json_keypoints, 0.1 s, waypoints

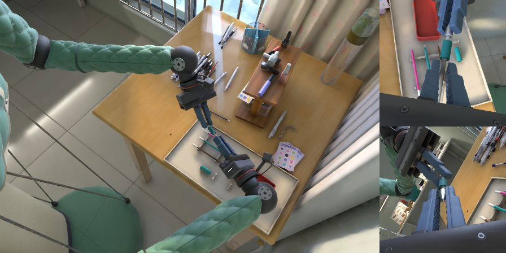R 624 7 903, -25 97 -2, 69 17 -70, 10. L 605 77 904, 18 -68 -71, -97 -25 0, 11. Base. Camera 417 -333 1682, 15 46 -87, 96 -28 2
{"right": {"points": [654.4, -109.2, 905.3, 613.4, 4.2, 914.0, 634.4, 9.4, 892.6]}, "left": {"points": [583.4, 158.9, 989.0, 590.0, 73.2, 903.9, 619.7, 81.0, 903.9]}, "base": [0.0, 0.0, 0.000]}

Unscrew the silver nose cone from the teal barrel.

{"right": {"points": [654.2, -108.8, 906.1, 614.2, 4.8, 906.9, 633.1, 9.6, 900.7]}, "left": {"points": [583.3, 159.5, 988.8, 595.2, 74.9, 904.0, 614.6, 80.0, 904.0]}, "base": [-0.1, 0.2, 0.000]}
